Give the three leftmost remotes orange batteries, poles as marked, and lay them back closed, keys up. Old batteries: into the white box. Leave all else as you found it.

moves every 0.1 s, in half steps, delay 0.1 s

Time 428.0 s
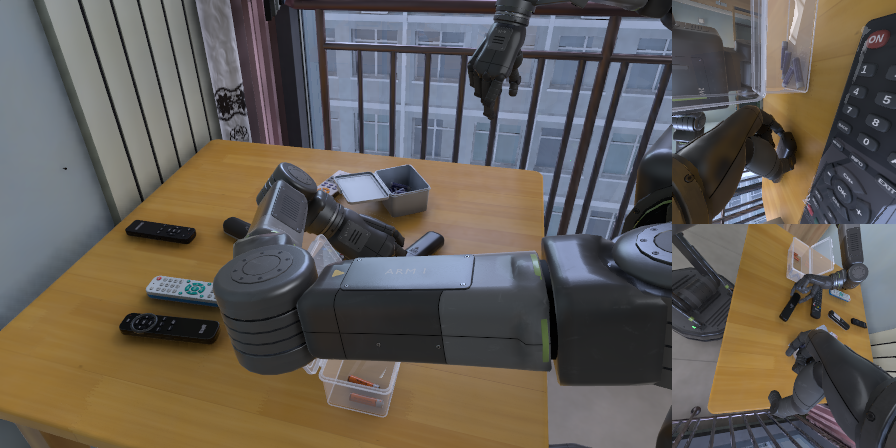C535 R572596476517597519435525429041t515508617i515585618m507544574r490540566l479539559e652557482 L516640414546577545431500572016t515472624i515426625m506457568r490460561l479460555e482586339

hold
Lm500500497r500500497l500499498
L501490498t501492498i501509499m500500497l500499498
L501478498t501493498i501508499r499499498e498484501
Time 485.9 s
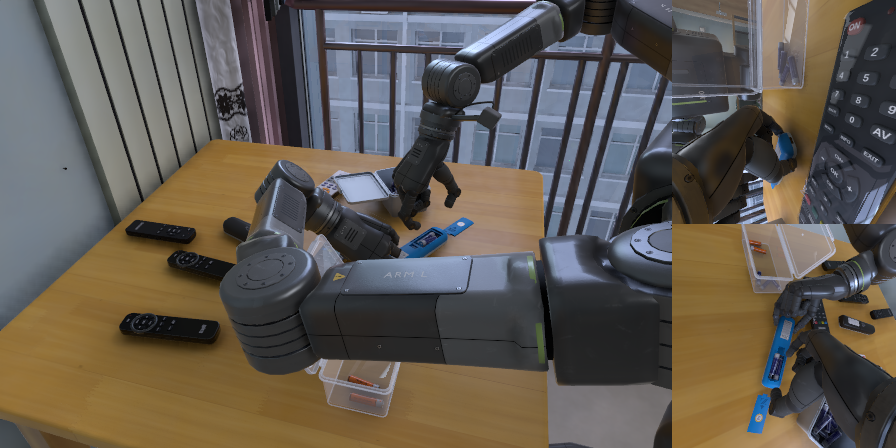C535 R536628434527596502414526455031t516515609i516578610m507543574r490540566l478539559e609551478 L515640416549576543434500575020t514477624i514429625m507455562r490457556l478458551e483589341

R497502495502534509500t501511498i502490498
R499502496502532509500t501512499i501489500
R499502496502532507500t501508500i501489500
R497504495502532507500i501495500e494476490
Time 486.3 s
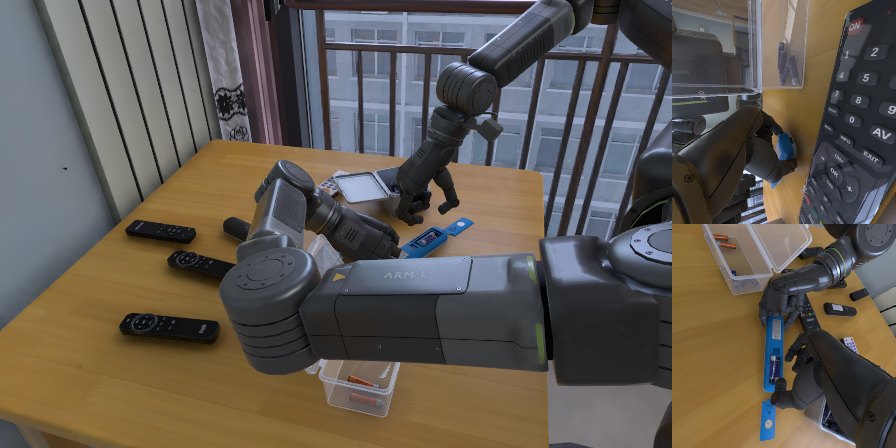C535 R535629433522598498405521477011t517528606i517565608m507543574r490540566l478539559e610546477 L515640416549576543434500575020t514477624i514429625m507455562r490457556l478458551e483589341

R495504495504534507500t500503500i500496500
R498504493504534507500t500499500i501497499
R500504494505534505500t500507496i502487494m500500498r500500498l501501499
R499502496505534505500t500501500i500499500m499500500r500500501l501500501
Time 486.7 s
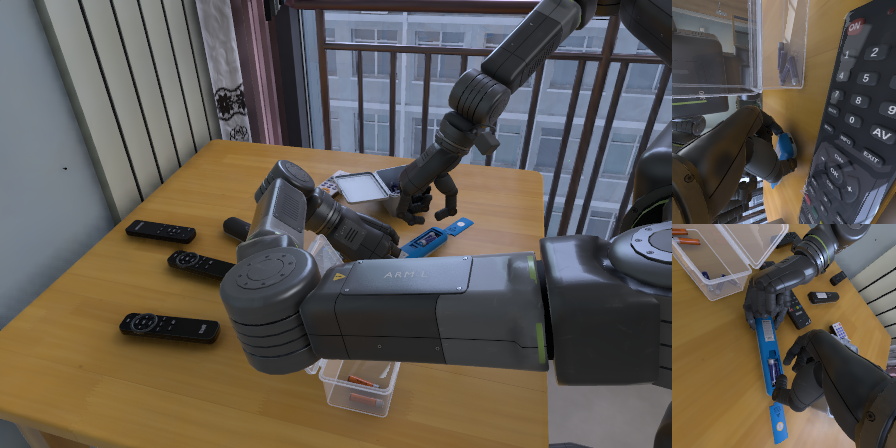C535 R535630432516599496401516500005t517531606i519558606m507543574r490540565l479539559e608543476 L515640416549576543434499575020t515477624i514429625m507455562r490457556l478458551e483589341

R497502495507534506500t501505498i501497499r500500499l501500500
R496504493506534508500t500499502i499507503m500500501r500500501l500500501
R496504493507532506500t500499501
R498504493505534505500e474506491
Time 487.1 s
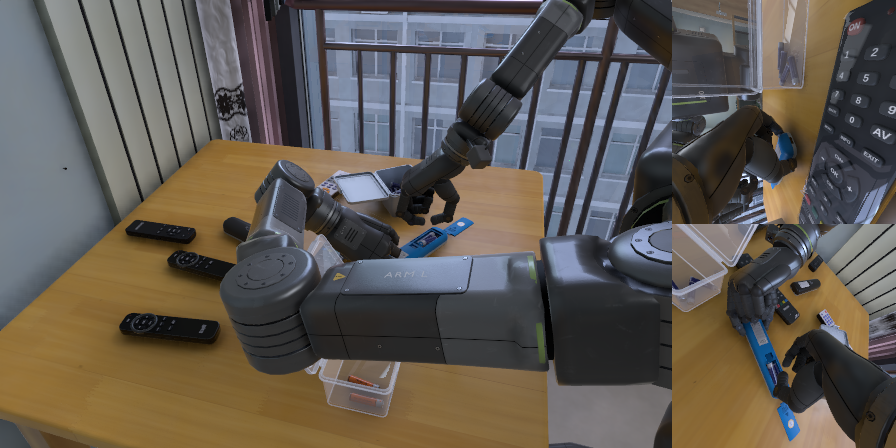C535 R534631432511599497404511524003t518533606i519560607m506543574r490540566l479539559e605545475 L515640416549576543434499575020t514477624i514429625m507455562r490457556l478458551e483589341

R497504495507534506500
R497504495507534506500
R498502493507532504500
R498504493508532502500e462500481
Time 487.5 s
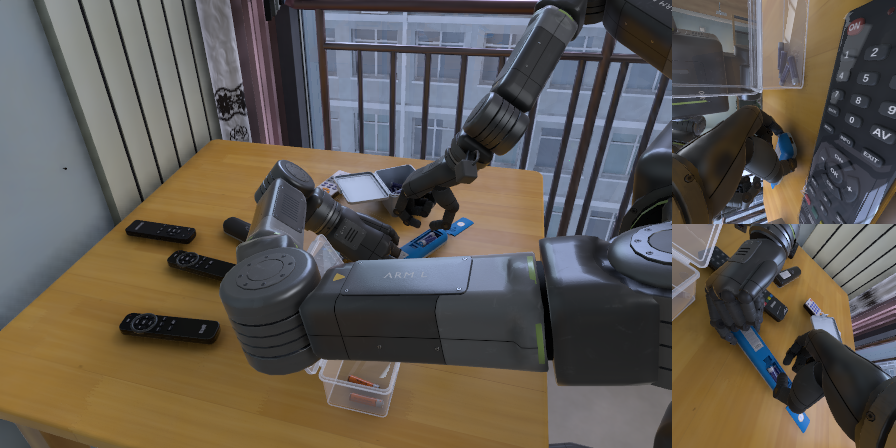C535 R533632431507600499412506547005t518533606i518562608m506543574r490540566l479539560e599546472 L515640416549576543434500575020t514477624i514429625m507455562r490457556l478458551e483589341

R498504493508534502500
R496504493508534502500
R496504493508534502500
R498504493508530502500
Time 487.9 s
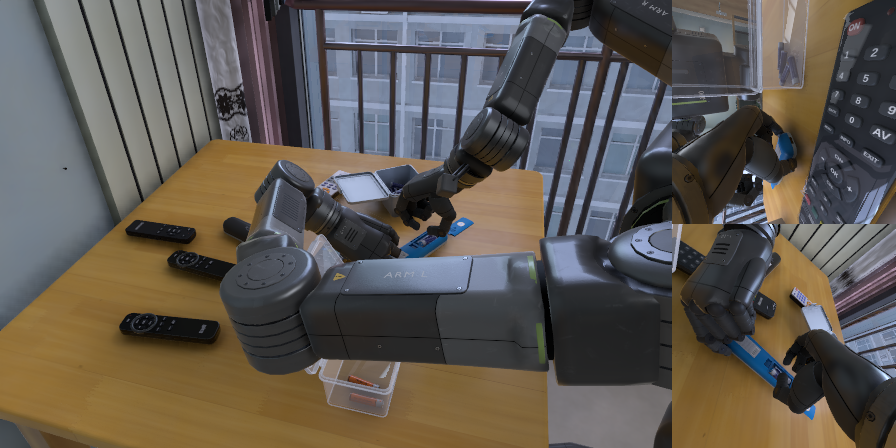C535 R532633430505600503425502567005t518533606i518562608m506543574r490540566l479539560e590547467 L515640416549576543434499575020t514477624i514429625m507455562r490457556l478458551e483589341

R499502496506520502500
hold
hold
hold
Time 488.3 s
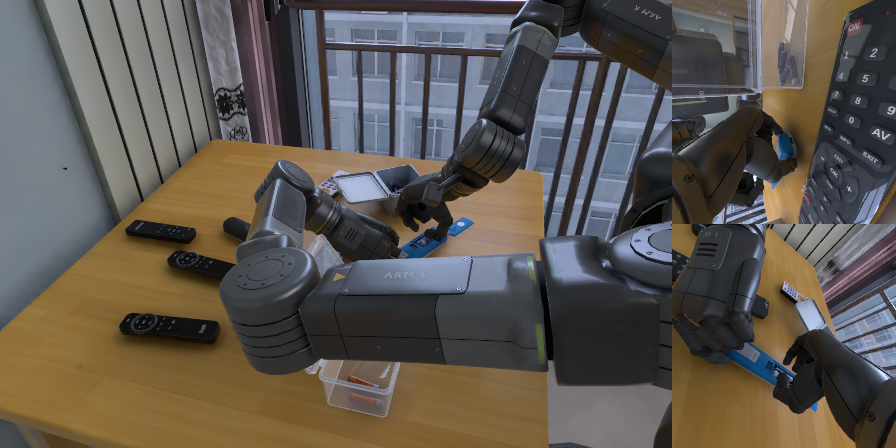C535 R531634429505600505432500573005t518533606i518562608m506543574r490540566l479539560e587548465 L515640416549576543434499575020t514477624i514429625m507455562r490457556l478458551e483589341

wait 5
R502512501e496504499
R502526501
R502530499
R502524499e495532505
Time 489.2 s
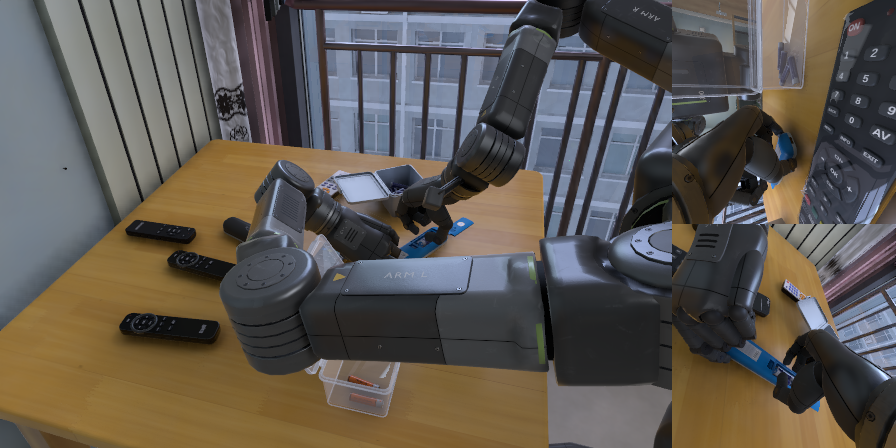C535 R532636430505600505431500573005t518533606i518562608m506543574r490540566l479539560e586549465 L515640416549576543434499575020t514477624i514429625m507455562r490457556l478458551e483589341

R502512499
hold
hold
Rt500503500i500498501
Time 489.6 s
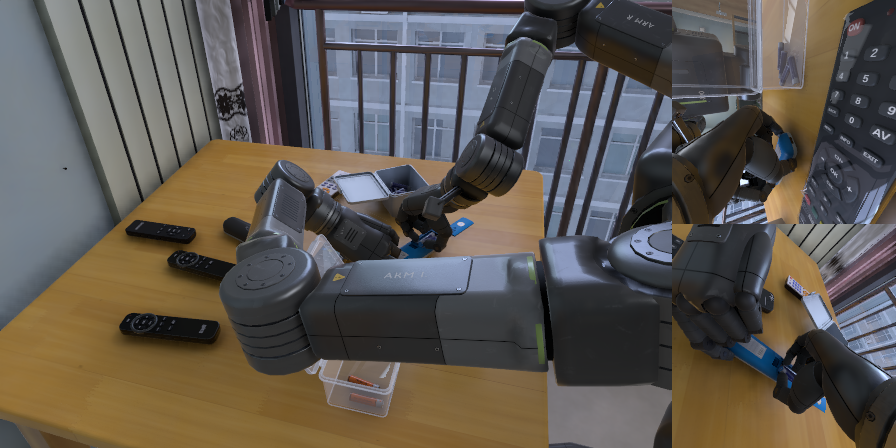C535 R532639429504600505431499573005t518533606i518561607m506543574r490540566l479539560e585552466 L515640416549576543434499575020t514477624i514429625m507455562r490457556l478458551e483589341

Rt500505500i500496501
hold
Ri500495500
R500500500t500497500i500499499
Rt500499499i500497498m500500499r500500499l500500499
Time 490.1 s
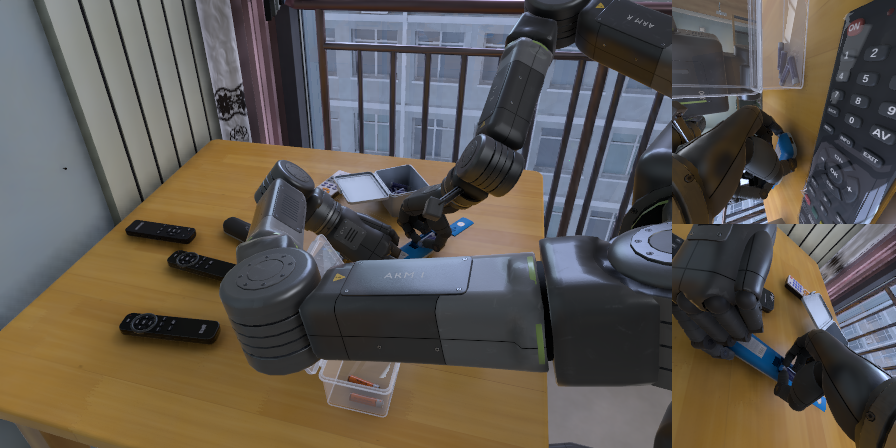C535 R532639429505600505431500573000t518537606i518558608m506543574r490540566l479539560e585553466 L515640416549576543434499575020t514477624i514429625m507455562r490457556l478458551e483589341

Rt501501499i501497498m500500497r500500497l500500497
Rl501500497
Rt500503499i500497499m500500497r500500497
Ri500497499m500500497r500500497l501501498
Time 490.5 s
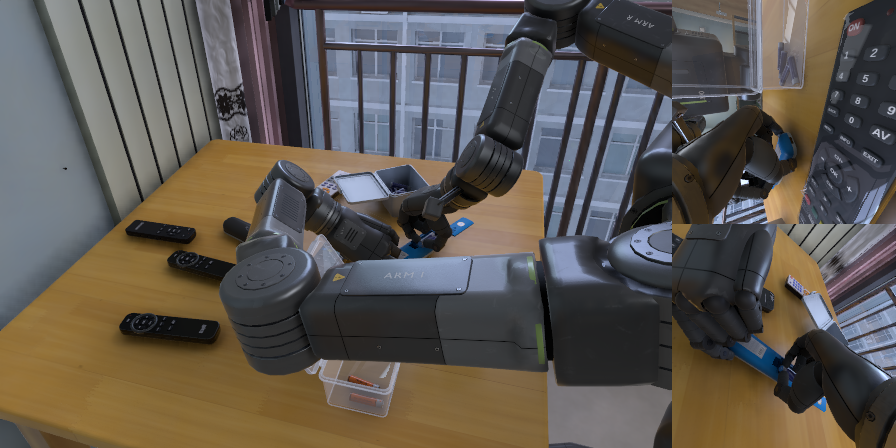C535 R532640430505600505431500573000t518535605i519557607m507543571r490540564l479539557e585553466 L515640416549576543434499575020t514477624i514429625m507455562r490457556l478458551e483589341

Rm500500497l500500498
Rm500500497r500500497l500500498
R501496498t501506497i501494497m500500497l500501498
R501488498t501510495i502490495r500501498l500501498
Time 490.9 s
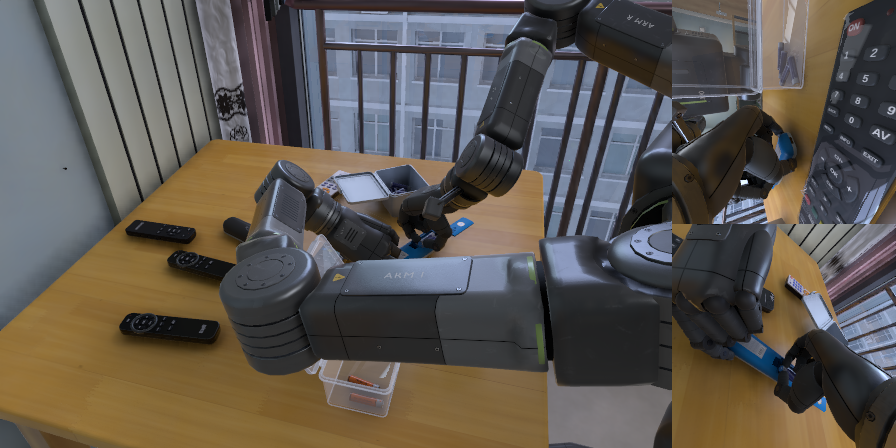C535 R532640429505600505431500573000t518536606i519557608m507544568r490540561l479539555e585553466 L515640416549576543434499575020t514477624i514429625m507455562r490457556l478458551e483589341

R501482498t501511494i502489494m500501497r500501498
R502480501t501512494r500501498l500501498
R502472501m500501498
R501454502t502512494r500501498
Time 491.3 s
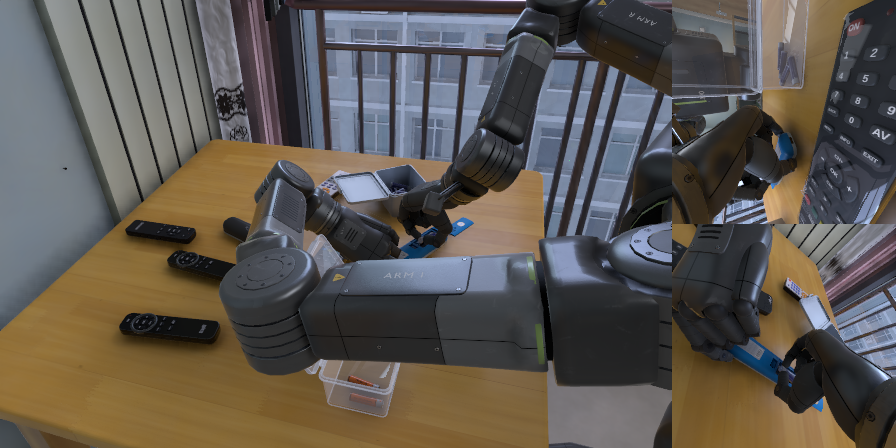C535 R532637429505600505431500573000t517536606i518556608m507544564r490541558l479541552e586551466 L515640416549576543434499575020t514477624i514429625m507455562r490457556l478458551e483589341

R497440520497498503500
R493436550493498511500e570466534
R489440578489498516500m500500499r499501499e592476544
R488446590489498518500e601490546
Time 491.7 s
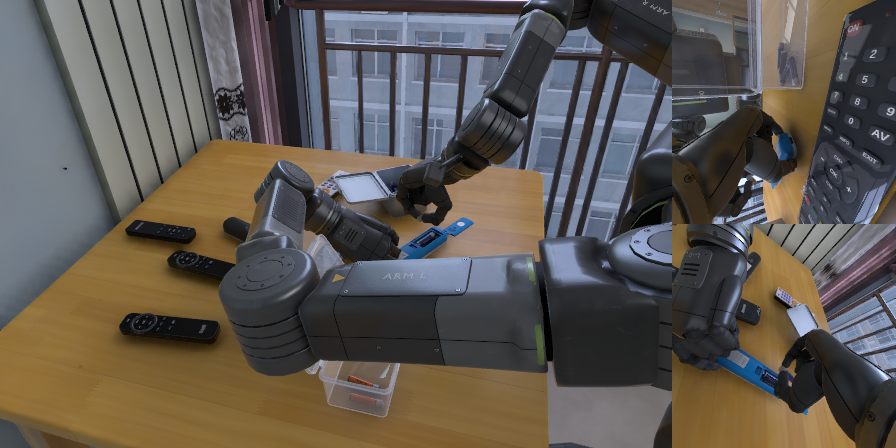C535 R531626434502600503431499572000t518536606i518557608m507545563r490542556l478541551e594545469 L515640415549576543434499575020t514477624i514429625m507455562r490457556l478458551e483589341

R485462593488496520500e599510542
R483482599488496522500e591528539
R485506602486496521500e582542535
R484524603485496523500e571548528
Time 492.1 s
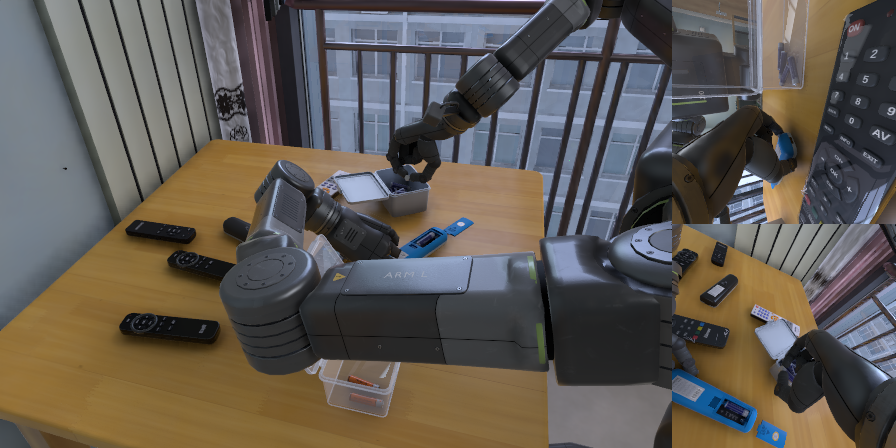C535 R526619455487599493429496571000t518536606i519557608m507545563r490543556l478541551e617548480 L515640415549576543434499575020t515477624i514429625m507455562r490457556l478458551e483589341

R487526584489496518500e552544521
R495514542495498509500e523522508
hold
hold
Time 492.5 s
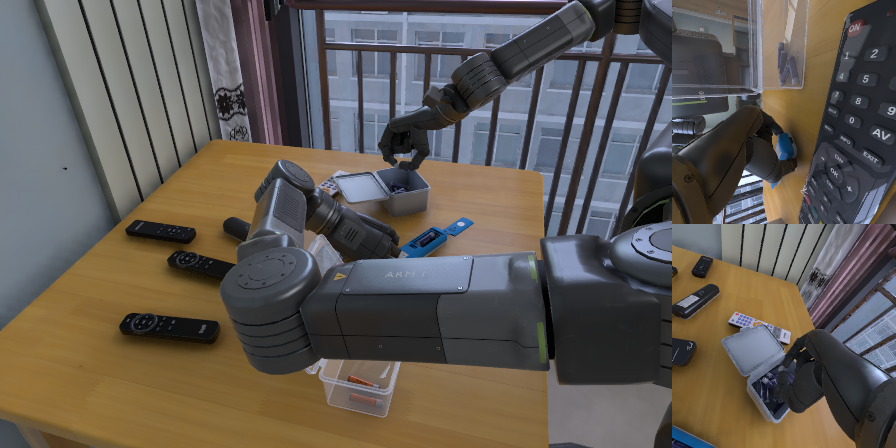C535 R524623469478596486428494569000t518536606i519557608m507545563r490543556l478541551e624554483 L515640415548576543434499575020t515477624i514429625m507455562r490457556l478458551e483589341

hold
hold
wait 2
R499498496
hold
